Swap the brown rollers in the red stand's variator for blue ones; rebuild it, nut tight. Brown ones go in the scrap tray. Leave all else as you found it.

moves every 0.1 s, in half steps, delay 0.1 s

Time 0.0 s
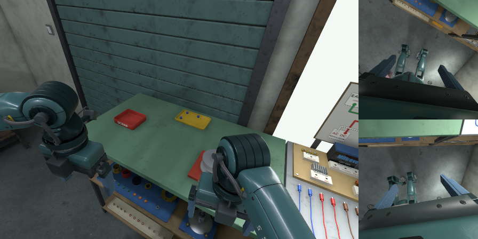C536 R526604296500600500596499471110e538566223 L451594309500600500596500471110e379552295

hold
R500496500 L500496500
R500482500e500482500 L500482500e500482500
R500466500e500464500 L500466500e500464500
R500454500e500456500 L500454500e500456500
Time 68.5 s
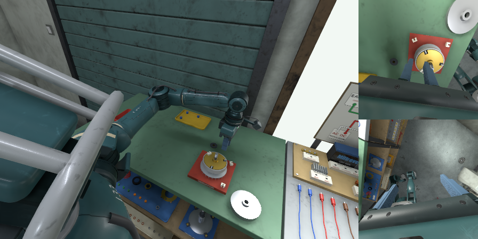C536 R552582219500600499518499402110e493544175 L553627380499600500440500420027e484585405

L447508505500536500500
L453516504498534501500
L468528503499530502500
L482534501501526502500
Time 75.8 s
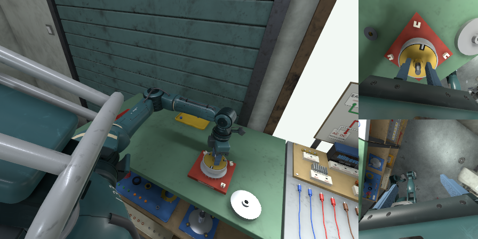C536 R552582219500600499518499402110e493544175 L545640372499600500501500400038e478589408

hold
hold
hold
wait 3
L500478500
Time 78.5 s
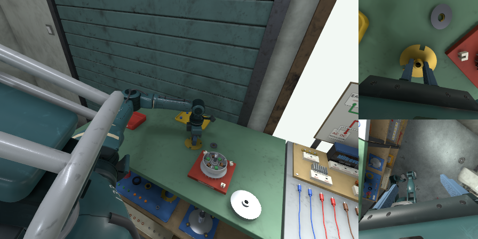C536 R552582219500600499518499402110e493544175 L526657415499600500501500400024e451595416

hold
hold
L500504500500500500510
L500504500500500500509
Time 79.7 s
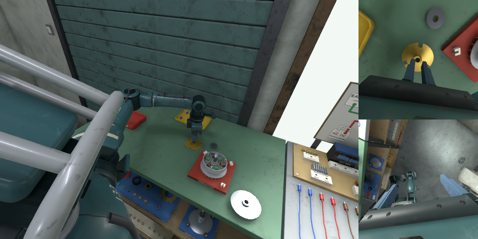C536 R552582219500600499518499402110e493544175 L526649415499600500496500400017e451595416

L510404478500526500500
L516410464501528502500
L522422449501528502500e538468493
L532450432500526500500
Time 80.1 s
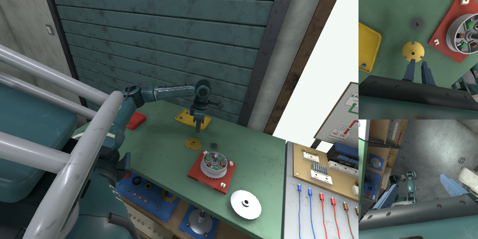C536 R552582219500600499518499402110e493544175 L529629409499600500476500403017e455591415

L537478416500526500500
L541496408498526501500
L543500408498526501500
L541500408500526500500
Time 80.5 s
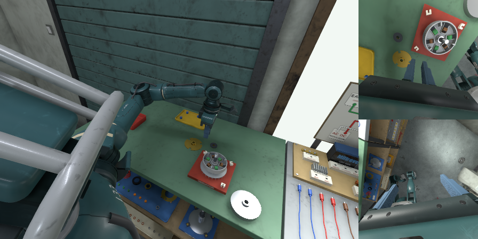C536 R552582219500600499518499402110e493544175 L537624390499600500457500410017e465586413

L539502415500524500500
L530510434500520500500
L519518459500514500500e526496488
L509514481498508499500e509496495
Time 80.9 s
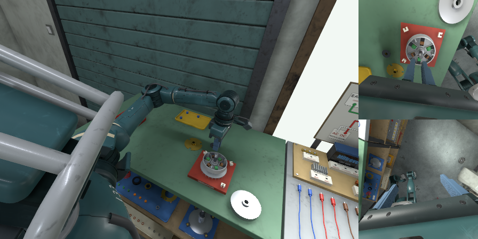C536 R552582219500600499518499402110e493544175 L544625374499600501443500418017e478584408

hold
L500500500
hold
L501500498
L516498489500494500500
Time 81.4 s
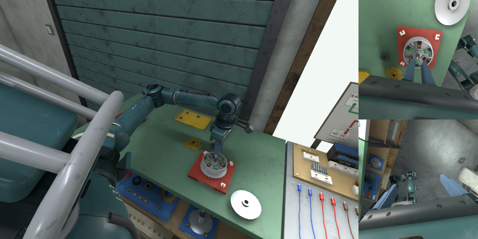C536 R552582219500600499518499402110e493544175 L545627372499600500441499419017e479584407

L527500479500488500500
L527526479502486501500
L521556485502484501500
L510568493500488500500
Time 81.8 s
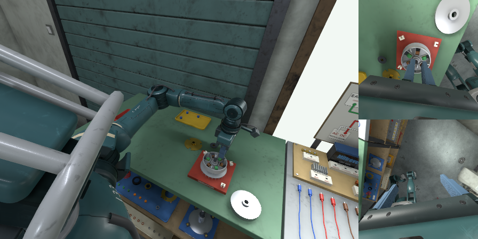C536 R552582219500600499518499402110e493544175 L550630369499600501448500415017e484584405

L501560498
L498536501
hold
hold
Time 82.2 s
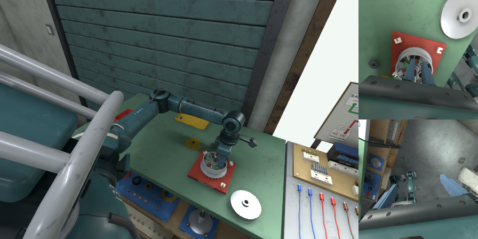C536 R552582219500600499518499402110e493544175 L550641368499600500451500413017e485588405

hold
L505500503
L508502506
L505504503
L502506501
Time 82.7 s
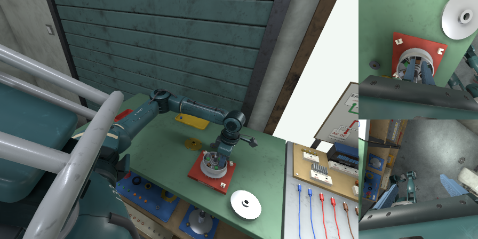C536 R552582219500600499518499402110e493544175 L551641369499600500451500413017e485588404

L502510501
L501512502
L501514502
L501514502
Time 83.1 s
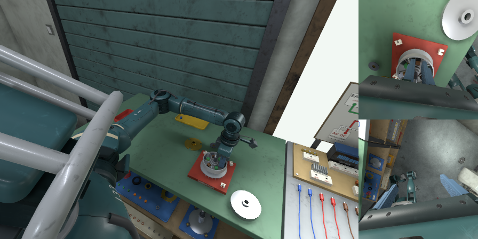C536 R552582219500600499518499402110e493544175 L551642368499600500451500413017e486589404

hold
hold
L501502502500500500483
hold
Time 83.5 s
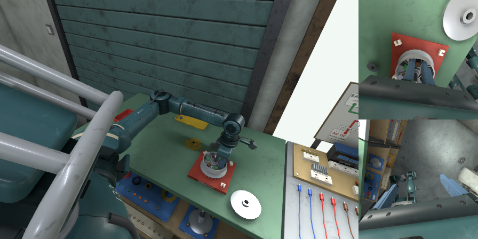C536 R552582219500600499518499402110e493544175 L551644368499600500451500413016e486590404

hold
hold
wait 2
L501478502e499484498
L501452502
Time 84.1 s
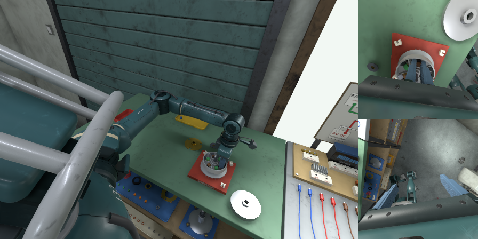C536 R552582219500600499518499402110e493544175 L551643369499600500451500413012e486590405

L498434501499492498500
L490432503498484501500
L471440521500476500500
L447452539500472500500
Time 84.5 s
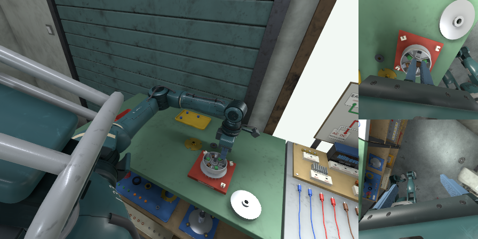C536 R552582219500600499518499402110e493544175 L550629370499600500458499409012e485585404

L428472551500472500500
L417492558498472501500
L414500561498470501500
L412500562501470502500
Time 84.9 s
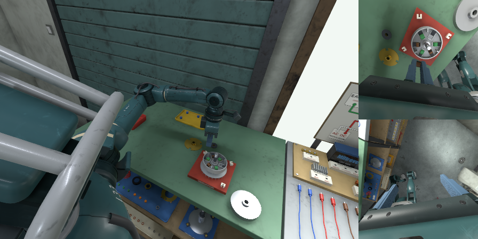C536 R552582219500600499518499402110e493544175 L534624382500600499479499402012e469585411

L412500562501470502500
L412502562501472502500
L413502564501472502500
L415500563500470500500
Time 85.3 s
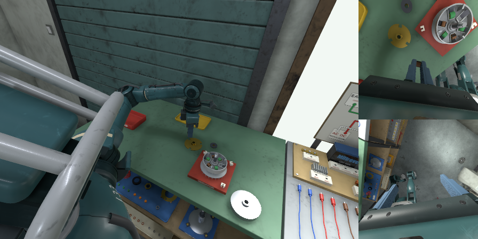C536 R552582219500600499518499402110e493544175 L515625396500600500501500400012e448591416

L414500561500470500500
L414500561501472502500
L414502561501472502500
L414502561500470500500
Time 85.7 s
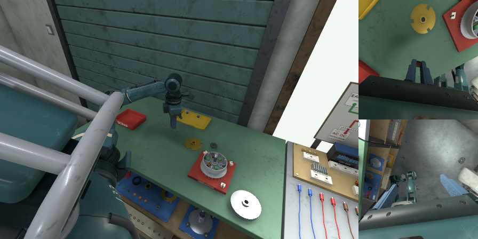C536 R552582219500600499518499402110e493544175 L496624410500600500524500403012e429598414

L413500564501470502500
L413500564501470502500e431506471
L414500561501472502500e429490467
L414500561502472499500e433478464
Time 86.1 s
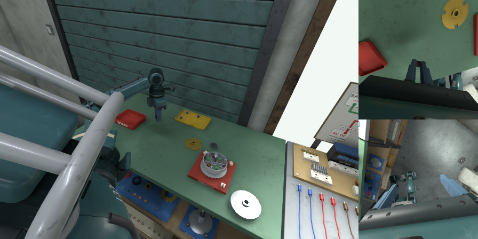C536 R552582219500600499518499402110e493544175 L477625423500600499545499411012e413602408

L413500564502470499500e437468463
Re500500500 L413500564500470500500e445456462
L414504561501472502500e453446462
L414510561502472501500e462442463
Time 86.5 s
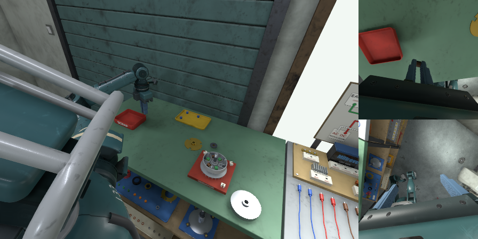C536 R552582219500600499518499402110e493544175 L459625437500600499564499423012e399595400

L418522560502470499500e469458467
L421538557502470499500e482482480
L433556547500472500500
L446568537500474500500
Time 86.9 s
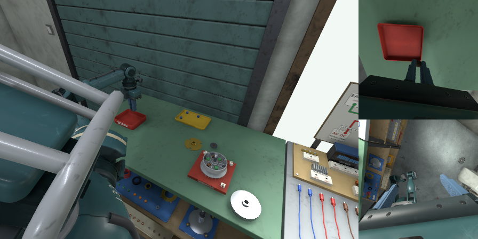C536 R552582219500600499518499402110e493544175 L441631450500600500579500439012e393587394

L468566524502478501500
L484552511502484501500
L497528503500492500500
L500510500
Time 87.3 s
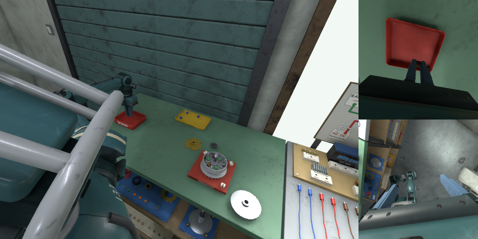C536 R552582219500600499518499402110e493544175 L435644455500600500587500451012e391589393

hold
hold
L503516491
L507534483
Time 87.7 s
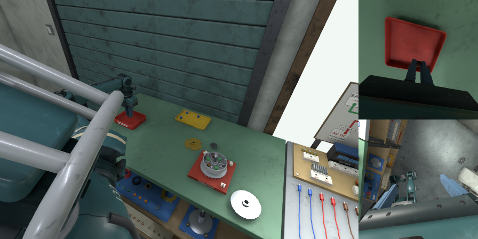C536 R552582219500600499518499402110e493544175 L435645455500600500587500451012e391589393

L505542488
L503542495
L502534499
L500524500
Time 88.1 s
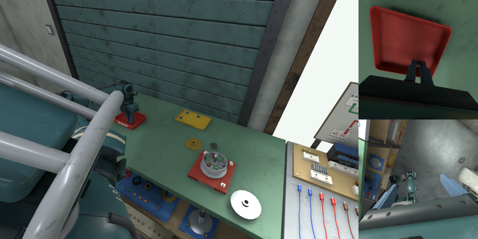C536 R552582219500600499518499402110e493544175 L436654452500600500587500451012e391591392

L500512500
L500504500
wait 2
L500500500500500500510
L500500500500500500508
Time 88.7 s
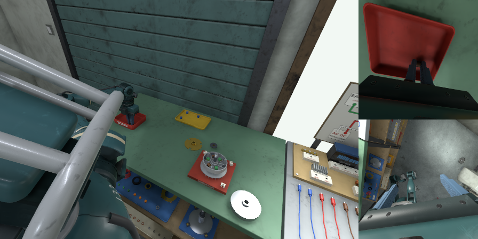C536 R552582219500600499518499402110e493544175 L436656452500600500587500451012e391592393

hold
hold
L500480500
L500446500
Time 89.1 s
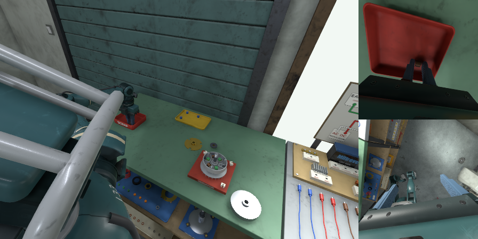C536 R552582219500600499518499402110e493544175 L436656452500600500587500451020e391592393

L519432509505500496507e502492501
L555444523513500494500e515500514
L586468537518498490500e530504529
L601488543520498490500e541510538
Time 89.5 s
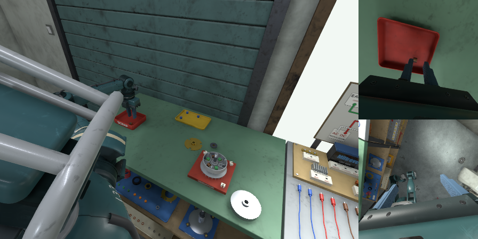C536 R552582219500600499518499402110e493544175 L441644455502600505587500451027e392590394

L604498546522498489500
L606500545522500489500
L606500545522500489500
L606500545521498487500
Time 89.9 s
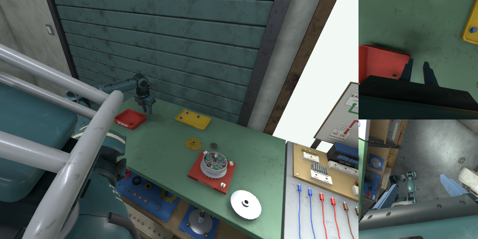C536 R552582219500600499518499402110e493544175 L464643464510598520588501452027e402592402

L604500546521498487500
L606500545522500489500
L605500544522500489500
L603500544524498489500
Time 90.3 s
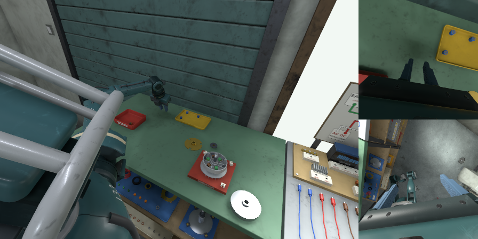C536 R552582219500600499518499402110e493544175 L487643473518592534588500453027e416593410

L604498546524498489500
L604498546522500489500
L596506542522500489500
L582522536520500490500
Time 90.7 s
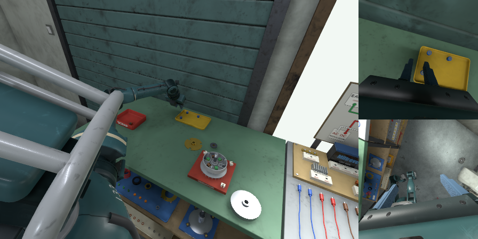C536 R552582219500600499518499402110e493544175 L510643483525584549589500454027e433596415

L556532525514500492500
L522532512
L503522503504500499500
L498510501
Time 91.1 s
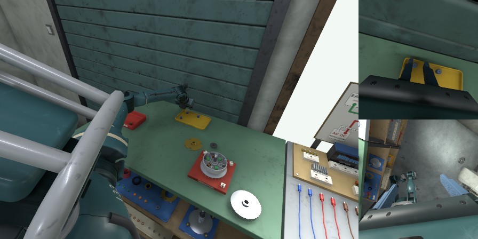C536 R552582219500600499518499402110e493544175 L523648488530577556589500454027e443599416

hold
hold
hold
L494518502
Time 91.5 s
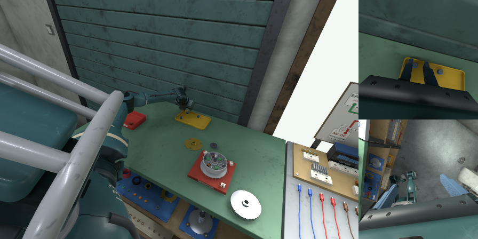C536 R552582219500600499518499402110e493544175 L523650488530576557589500454027e443599416

L490534503
L492536502
L496528501
L499516498
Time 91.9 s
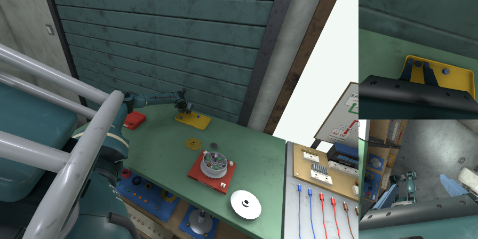C536 R552582219500600499518499402110e493544175 L521656488530576557589500454027e443599416

hold
hold
L500500500500500500473
hold
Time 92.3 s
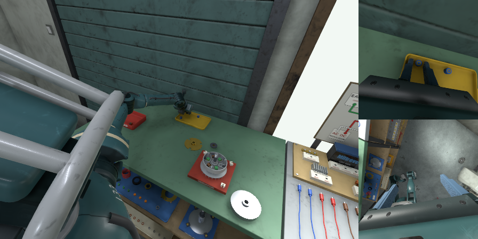C536 R552582219500600499518499402110e493544175 L521657488530576557589500454026e443600416

hold
hold
hold
hold
L500482500
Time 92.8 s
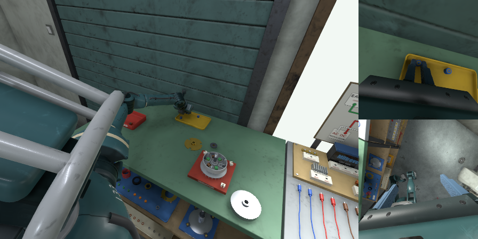C536 R552582219500600499518499402110e493544175 L521657488530576557589500454014e443600416

L499460498498498501500
L498446486487494500500
L495446470477488499500
L493456450470484497500
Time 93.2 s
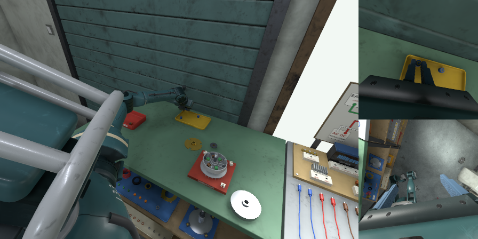C536 R552582219500600499518499402110e493544175 L521648486528580553590497457014e442599416

L490468432466484498500
L488484424466484498500
L488496420466482498500
L488504418464482498500
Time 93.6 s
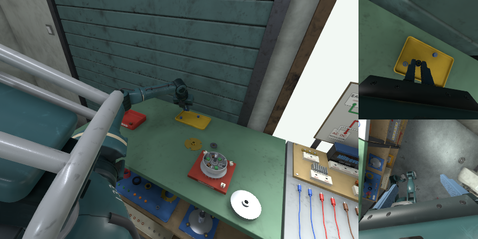C536 R552582219500600499518499402110e493544175 L518642471524590536595486471014e439597416

L488506418464482498500
L486506419464484498500
L487504416464484498500
L488502418466482498500
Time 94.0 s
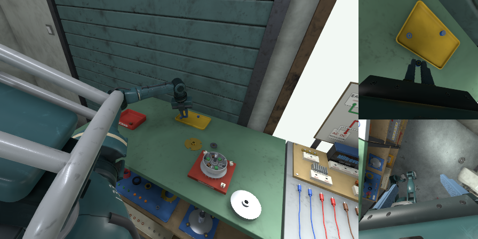C536 R552582219500600499518499402110e493544175 L515643453522597514597480487014e435596415

L488504418466482498500e476500497
L487504416463482496500e474502497
L488502418463484496500e474500495
L490500417464484498500e474498495
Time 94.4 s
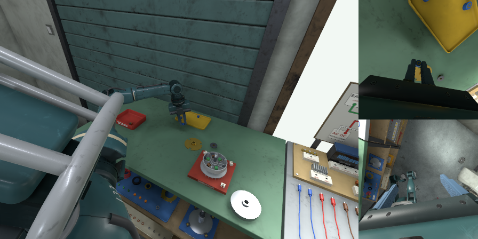C536 R552582219500600499518499402110e493545175 L512643436523597492597478506014e430595414

L490500417464482498500e473500494
L490500417464482498500e468500491
L488500418466482498500e466500490
L490500419465482496500
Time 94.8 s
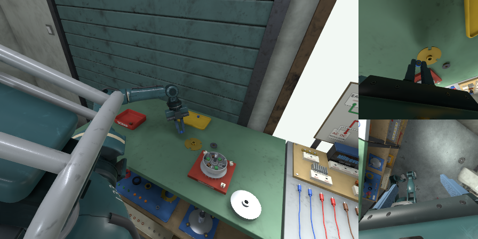C536 R552582219500600499518499402110e493544175 L509643418526592471595481524014e423595413

L490498419465484496500
L488500420464484498500
L488504420464484498500
L490516424466482498500
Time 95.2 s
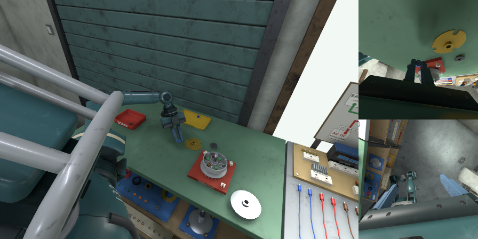C536 R552582219500600499518499402110e493544175 L507643400533581452591488540014e416595410

L489530430466482498500
L492546446468484497500
L495554464472486498500e493512498
L497548484485492498500e502510501
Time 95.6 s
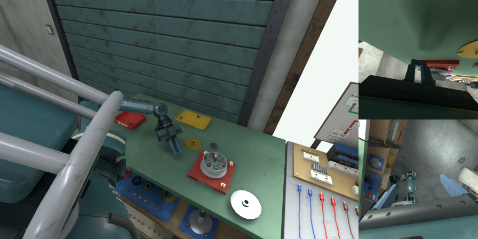C536 R552582219500600499518499402110e493544175 L505650386541567438585498553014e411594407

L499538496e507504504
L498522501500500500500
hold
L500502500
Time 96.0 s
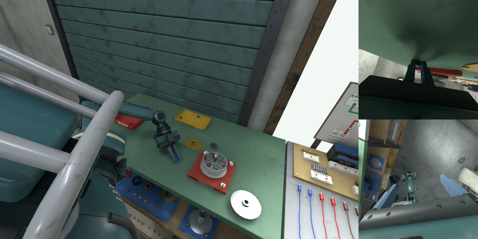C536 R552582219500600499518499402110e493544175 L504657385543564436583500555014e411595408

hold
L500500500500500500512
hold
hold
hold
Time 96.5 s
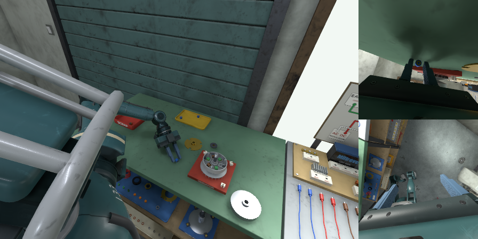C536 R552582219500600499518499402110e493544175 L504657385543564436583500555026e411595408

L500498500500502500500
L500486500504506499500
L500476500508512500500
L499478498512516498500
